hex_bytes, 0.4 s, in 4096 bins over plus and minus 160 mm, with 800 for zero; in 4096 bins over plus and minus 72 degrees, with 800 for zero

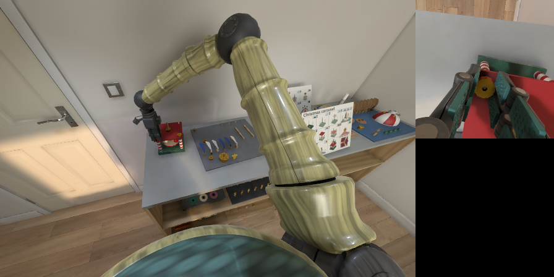R -302 539 610, 0 100 1, -8 -1 100, 24. Base. Head -21 42. Camera 1488, 0 68 74, 100 0 0

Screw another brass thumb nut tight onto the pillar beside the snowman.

8008008007FE8048D2B2C800800800800800
